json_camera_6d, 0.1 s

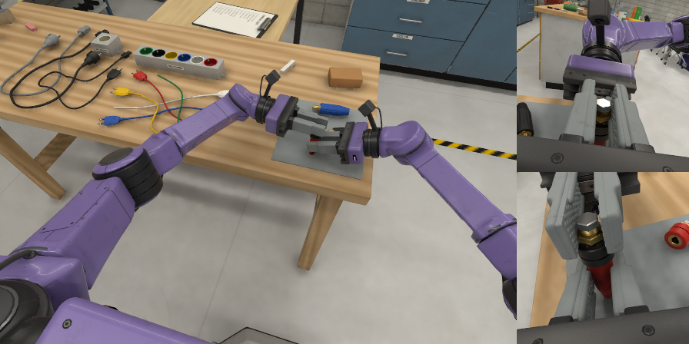R 139 -74 712, -86 -6 51, 38 -75 55, 21. L 146 -106 664, 92 32 -23, -40 74 -55, 18. Camera 576, 0 -58 -81
{"right": {"position": [0.139, -0.074, 0.712], "rotation": [-0.349, -0.662, -0.663, 0.378, -0.747, 0.547], "gripper": 0.021}, "left": {"position": [0.146, -0.106, 0.664], "rotation": [0.003, -0.595, -0.803, -0.398, 0.736, -0.547], "gripper": 0.018}}

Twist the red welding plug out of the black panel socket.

{"right": {"position": [0.139, -0.073, 0.714], "rotation": [-0.367, -0.613, -0.700, 0.237, -0.789, 0.567], "gripper": 0.000}, "left": {"position": [0.145, -0.107, 0.665], "rotation": [0.004, -0.593, -0.805, -0.399, 0.737, -0.545], "gripper": 0.000}}
